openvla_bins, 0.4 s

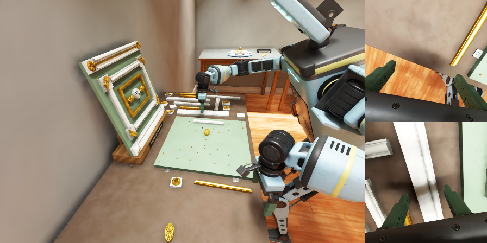R 133 -89 1188, 5 84 54, -17 54 -82, 63. L 257 240 577, 5 84 54, 4 -54 84, 110. Base. Camera 623, -5 -84 -54

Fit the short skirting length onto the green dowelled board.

128 132 131 128 128 128 146 128 128 128 128 128 128 255 128 128 128
